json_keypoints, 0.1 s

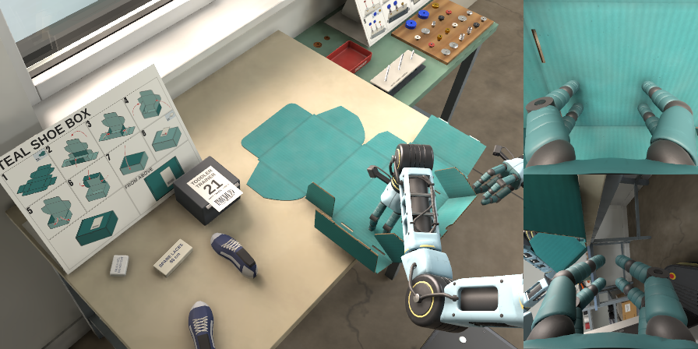R 314 -222 754, 32 91 -27, -9 -26 -96, 12, tips 19 -15 131, 19 14 131, -19 15 131, -19 -15 131. L 429 33 796, 1 0 -100, 0 -100 0, 83, tips 18 50 131, 19 -50 131, -19 -49 131, -19 49 131. Base. Camera 176 762 1866, 42 -45 -79, -73 -69 1
{"right": {"points": [275.3, -330.6, 786.1, 315.6, -217.6, 769.2, 312.7, -225.9, 738.0], "thumb": [19.0, -14.5, 131.0], "index": [18.6, 14.0, 131.1], "middle": [-18.6, 14.7, 131.1], "ring": [-18.6, -14.8, 131.0]}, "left": {"points": [427.3, 33.5, 916.3, 428.6, -18.4, 796.4, 428.5, 84.8, 796.1], "thumb": [18.3, 49.6, 131.4], "index": [18.6, -49.8, 131.1], "middle": [-18.6, -49.5, 130.8], "ring": [-18.6, 49.2, 131.0]}, "base": [0.0, 0.0, 0.000]}

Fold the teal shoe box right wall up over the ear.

{"right": {"points": [301.8, -327.4, 776.1, 342.2, -214.5, 759.3, 339.2, -222.9, 727.6], "thumb": [19.0, -14.6, 131.4], "index": [18.6, 14.2, 131.2], "middle": [-18.6, 14.7, 131.7], "ring": [-18.6, -15.0, 131.4]}, "left": {"points": [427.2, 34.2, 906.9, 427.5, -19.5, 787.0, 427.4, 87.6, 786.9], "thumb": [18.3, 51.6, 131.3], "index": [18.6, -51.8, 131.1], "middle": [-18.6, -51.0, 130.9], "ring": [-18.6, 50.7, 131.1]}, "base": [0.2, 0.0, 0.000]}
